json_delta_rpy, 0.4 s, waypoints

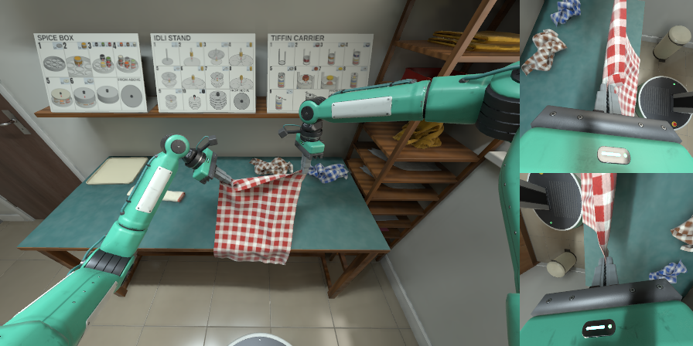R 637 -160 1071, -14 1 -99, 96 26 -14, 2. L 619 119 1040, 10 -64 -76, -99 -3 -11, 2. Base. Head 0 42. Camera 140 0 1506, 74 0 -67, 0 -100 0

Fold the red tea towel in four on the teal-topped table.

{"right": {"position": {"x": 58.5, "y": 0.1, "z": -33.8}, "rotation": {"roll": -0.1, "pitch": 2.7, "yaw": 0.0}, "grip": 0.00}, "left": {"position": {"x": 54.1, "y": 1.0, "z": -31.1}, "rotation": {"roll": 0.4, "pitch": 2.4, "yaw": 0.1}, "grip": 0.00}, "base": {"forward": -0.1, "left": 0.0, "turn_left": 0.0}}
